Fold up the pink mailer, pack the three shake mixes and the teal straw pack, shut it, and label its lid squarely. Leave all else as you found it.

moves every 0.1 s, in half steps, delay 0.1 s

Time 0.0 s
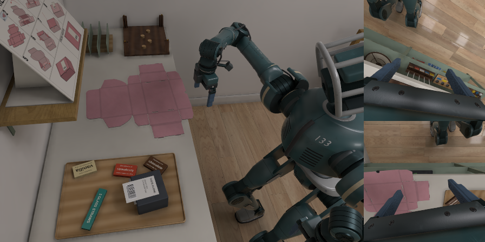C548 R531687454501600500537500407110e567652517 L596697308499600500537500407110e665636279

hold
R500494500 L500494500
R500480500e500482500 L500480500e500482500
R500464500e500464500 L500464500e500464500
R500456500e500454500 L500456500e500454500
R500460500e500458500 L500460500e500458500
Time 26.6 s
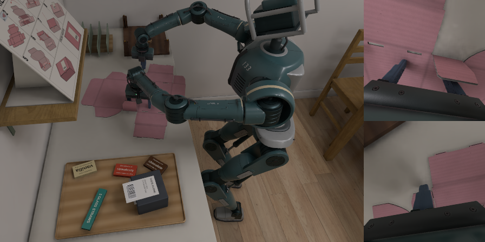C548 R461735558501599515600500494000e529655569 L461736485501599513400501506084e504671419

R497540498 L501536498
hold
hold
R496512484
R494510471 L500536500
R493508464
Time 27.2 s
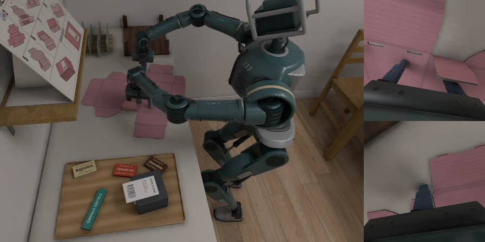C548 R461739558501599516600500493000e528659568 L461736485502599513400501506084e504672419

R496506468
R498502480
R498496480
R496488479
R497482477 L500536500
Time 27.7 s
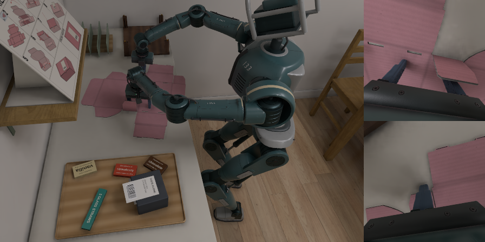C548 R461738555501599517600500493000e527658567 L461736485502599513400501506084e504672419

R496480475
R495480472
R497480468
R497480466
R497480466e496480491
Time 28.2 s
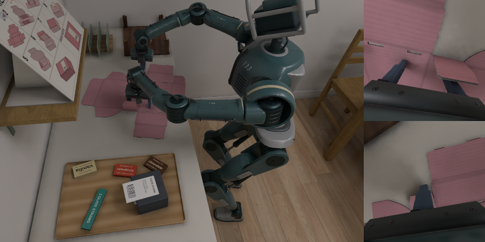C548 R461733554501598518600500493000e527655567 L461736485502599513400501506084e504672420

R496482463e495480488
R496486459e492488486
R495492453
R494506434492498507500
R492522417485498514500
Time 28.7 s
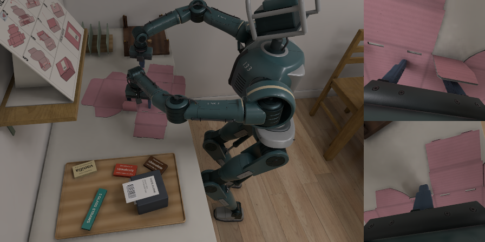C548 R460726545500599516600501494000e526651564 L461736485502599513400501506084e504672419

R492536417483498518500
R491546431486500517500
R495554449487500515500
R496554468489498512500e501522505
R496536486492500507500e499510502
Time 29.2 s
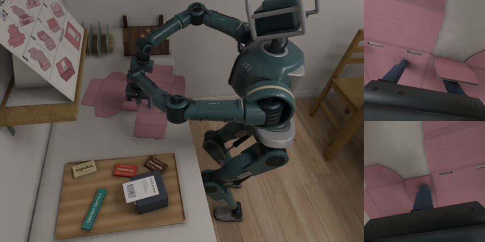C548 R459736527485599503599515494000e526656564 L461736485502599513400501506084e504672419

R495522493496500502500e502504501
hold
R497520494
R497514494
R500482500
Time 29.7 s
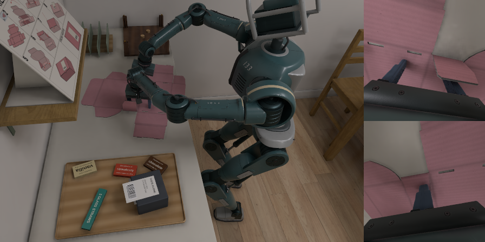C548 R459737527483598502598518493000e526656565 L461736485501599513400501506084e504672420

R511450509 L501530498
R540454527502500497500 L505502499
R567486543505500491500e538472550 L517472498
R584508550508500491500e539476548 L546466503496500502500
R587508550508500491500e545484551 L576478504492500502500
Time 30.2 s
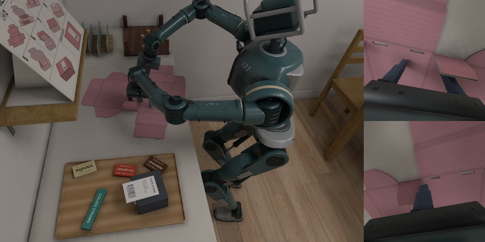C548 R471731534487599504599513494000e534649575 L465732485501599512400500506084e504669416

R587510550509502489500e547490550 L594498505490500501500
R585510549509502489500e546494545 L594502505491500500500
R585510549509500489500 L596502506491500500500
R587510550506500490500e556514548 L591502506491500500500e500488509
R587512550506502490500e558522547 L576514504491500500500
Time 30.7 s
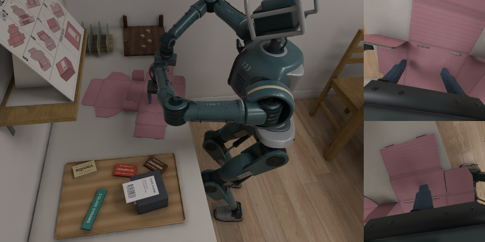C548 R494733547496599511600505494000e548648588 L490732486500600503400500506084e503666413

R582516547508502491500e557518542 L555526504494500499500
R560534532507500492500e533520523 L531540502
R534548517e514532512 L512546502
R515538506502500497500e501528503 L500532500
R502518504
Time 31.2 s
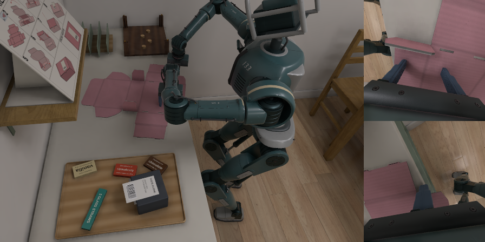C548 R507739554500599515600501494000e556653594 L497737487500600500400500506084e504668415

hold
hold
R502512492
R500508484
R499506477
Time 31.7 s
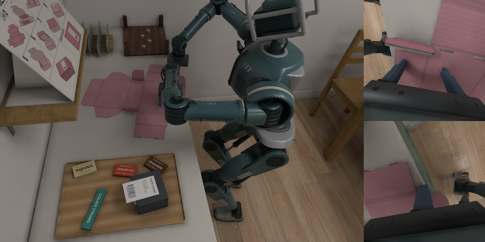C548 R507739553500599516600501493000e555654594 L497737487501600500400501506084e503668415

R500506475
R499500481
R499496481 L500530500500502500500
R498486480
R497480477
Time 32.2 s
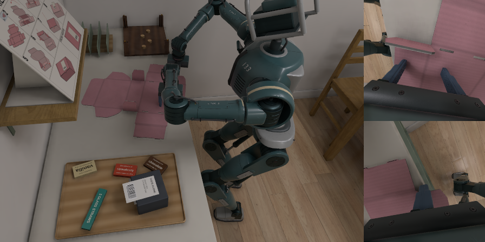C548 R508738552501598518600500493000e554654593 L497737487500600499400501506083e503668415

R496476475
R497478473
R496476470
R496478468
R495480465
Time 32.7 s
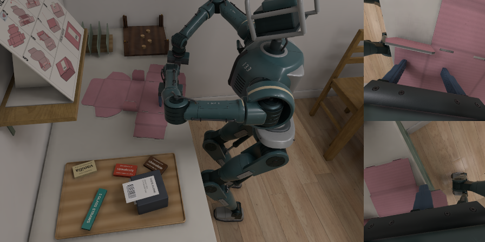C548 R508732550501598519600500493000e554652593 L497737487500600499400501506083e503668415

R496480463
R494484458
R495492453
R493506436488500500500 L500530500500500500500
R491520419484500500500e459504472
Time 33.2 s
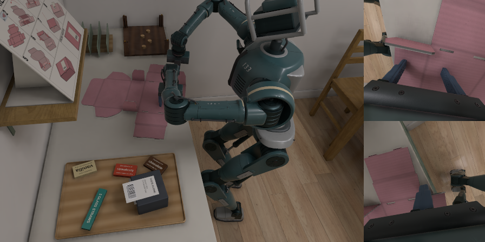C548 R507726541501599516600500494000e551650590 L497737487501600500400501506083e503668415

R491534419482500499500e459510472
R492544429484500500500e464518475
R494556450484500500500e477528484
R496554468486500501500
R496536486
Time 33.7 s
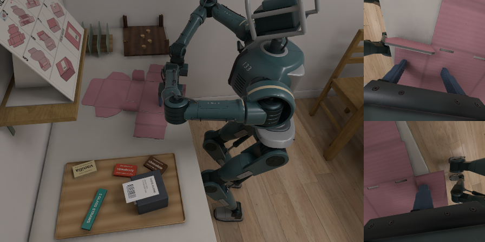C548 R506737524501600502600499493000e542653584 L497737487501600499400501506083e504668415

R497504501500500500510 L497502501
R497506501501500498505
hold
R502502501500500500500 L500502500
hold
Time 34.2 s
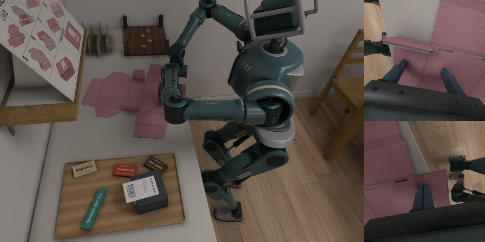C548 R505737524501600502600499493000e541654583 L497737487501600499400501506084e503668415

R502500501500500500540 L497500501500500500513
R503492502500500500540 L483486513504500500500
R509484505500500500540 L464468528509500500500
R510478506500500500540 L443472543513500501500
R510476506500500500540 L432490551516502500500
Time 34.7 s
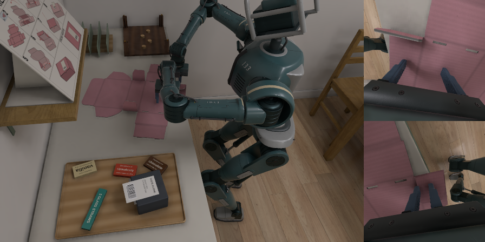C548 R507734525501600502600499493026e542654584 L492733491501600504400500506084e503667416

R510476506500500500540 L438512545514502499500
R509478508500500500540 L452524535512500500500
R509482512497500501540 L474538522
R507486516496500502540 L491544508
R505492512496500502540 L499534502
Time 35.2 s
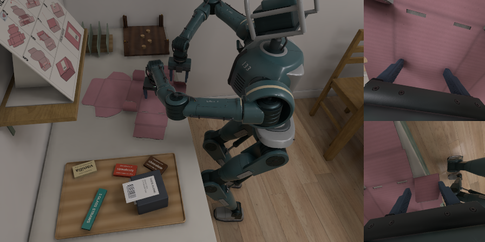C548 R509729527500600501600500493071e547651588 L480736500502599513400501507097e505672423

R501500505498500499535
hold
hold
hold
R496502502
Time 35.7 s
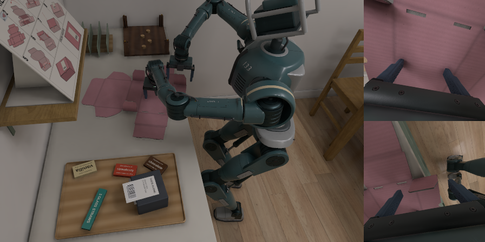C548 R510728528500600500600500493110e549651589 L480736500502599513400501507097e505672424

hold
hold
R495504513500502500500
R492504523
R472498521499502502500
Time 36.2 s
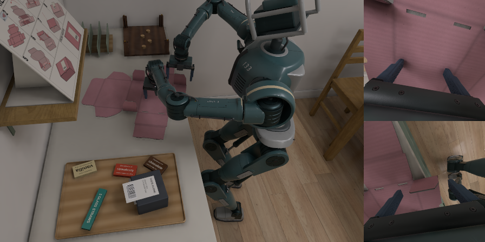C548 R510728530500600500600500492110e550652590 L480736500502599513400501507097e505672424

R449490512501500503500 L500534500502500501500
R440476505501500505500e483482486
R440464505500500507500 Le501508498
R429464508499500513500
R417476508500500516500
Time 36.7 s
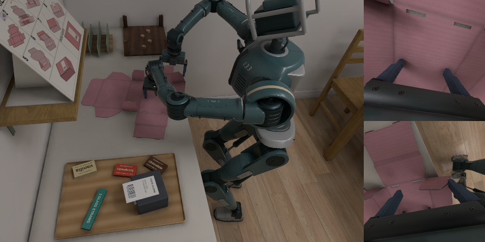C548 R497721532496600500600504492110e547648588 L480736500502599514400501507096e505671424

R411492507502500517500
R413510508501500514500
R422528508501500510500
R438538508
R462534506
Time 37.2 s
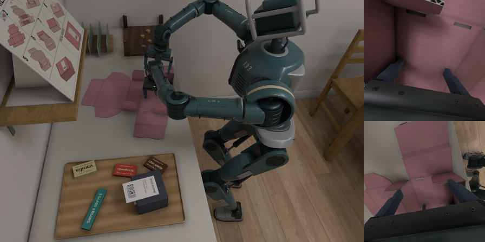C548 R479720534488599501599512492110e541649583 L480736500502599514400501507096e505671424

R482520503
R481500505500502504500e499492497
R480480507500502500500
R485480503
R493490500
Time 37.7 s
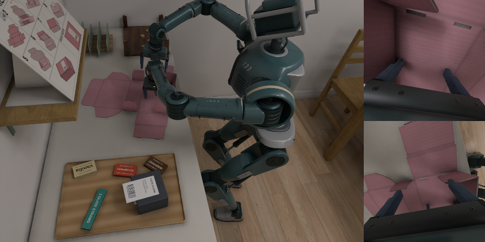C548 R476718534492600500599508492110e538649580 L480736500502599514400501507096e505672424

hold
hold
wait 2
R496504502
R494506503
hold
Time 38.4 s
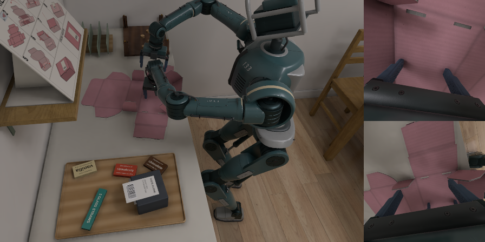C548 R475717534491600501599509492110e538648580 L480736500502599514400501507096e505671424

hold
hold
R461506503500500493500
R425508506500500488500
R413516508498500487500
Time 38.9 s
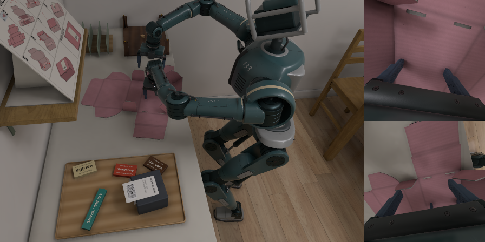C548 R470718535494600501599506492110e537649578 L480736500502599514400501507096e505672424

R424524507499500490500
R453548505500500493500e466530451
R486562501e486526480
R521544500e507510516
R543510497499500497500e519490531
